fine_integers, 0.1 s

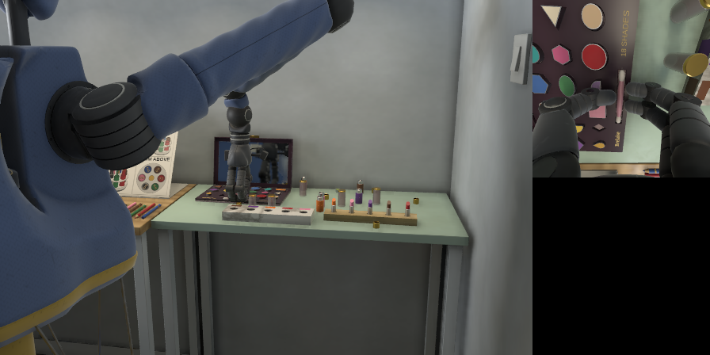R 697 -84 13, -1 0 -100, -96 -29 1, 13, tips 0 -19 158, 15 16 160, -15 16 160. Base. Camera -599 -966 459, 83 51 -24, 52 -86 -1
69653,-8406,1287,25206,-18612,-69,1271,0,-1917,15805,1517,1609,16017,-1517,1599,16034,0,0,0

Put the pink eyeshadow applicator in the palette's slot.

69799,-8397,1940,25125,-18722,-94,1616,0,-2217,15905,1517,1809,16017,-1517,1799,16034,0,0,-3
